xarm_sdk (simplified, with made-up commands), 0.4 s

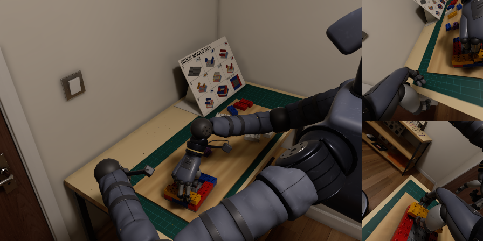R 432 178 68, -1 0 -100, -18 98 0, 26, tips 14 27 124, 24 67 126, 6 67 125, -10 43 56, -22 42 51. L 560 342 106, 0 0 -100, -76 65 0, 42, tips 15 -18 124, 23 -75 125, 7 -75 125, -10 -40 66, -21 -39 60. Camera -77 727 852, 58 -60 -55, -73 -68 -4
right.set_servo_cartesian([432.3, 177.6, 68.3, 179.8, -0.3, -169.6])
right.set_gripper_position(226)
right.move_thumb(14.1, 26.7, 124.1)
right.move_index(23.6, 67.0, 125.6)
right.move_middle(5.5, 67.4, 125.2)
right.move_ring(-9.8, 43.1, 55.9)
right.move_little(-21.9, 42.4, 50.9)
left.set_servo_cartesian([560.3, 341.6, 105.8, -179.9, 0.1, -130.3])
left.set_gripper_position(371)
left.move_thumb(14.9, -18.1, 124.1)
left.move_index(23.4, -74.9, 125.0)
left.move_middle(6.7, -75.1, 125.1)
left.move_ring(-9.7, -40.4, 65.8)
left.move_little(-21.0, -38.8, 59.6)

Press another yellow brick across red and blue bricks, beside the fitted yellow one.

right.set_servo_cartesian([433.6, 177.9, 56.9, 179.8, -0.3, -169.6])
right.set_gripper_position(97)
right.move_thumb(16.9, 56.7, 113.1)
right.move_index(21.6, 51.2, 120.6)
right.move_middle(5.2, 52.9, 119.4)
right.move_ring(-10.1, 42.5, 55.7)
right.move_little(-21.1, 41.6, 51.6)
left.set_servo_cartesian([560.3, 341.7, 105.8, -179.9, 0.1, -130.3])
left.set_gripper_position(370)
left.move_thumb(14.8, -18.2, 124.1)
left.move_index(23.4, -75.0, 125.0)
left.move_middle(6.7, -75.6, 124.5)
left.move_ring(-9.7, -40.4, 65.1)
left.move_little(-20.7, -38.8, 59.6)
